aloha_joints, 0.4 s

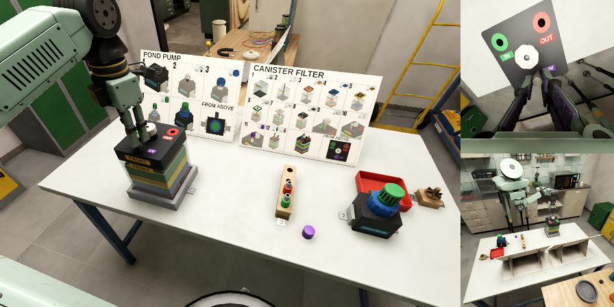R joints -82 110 70 98 67 105 16, 636 222 241, 0 0 -100, -64 -77 0, 16. Torso joints 604. Base. Head 0 44. Camera 238 0 559, 73 0 -69, 0 -100 0
[-1.424, 1.922, 1.229, 1.710, 1.164, 1.840, 0.288, 0.13, 0.604, 0.000, 0.000, 0.000, 0.000, 0.759]

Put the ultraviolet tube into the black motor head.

[-1.429, 1.907, 1.240, 1.730, 1.176, 1.825, 0.282, 0.00, 0.604, 0.000, 0.000, 0.000, 0.000, 0.759]
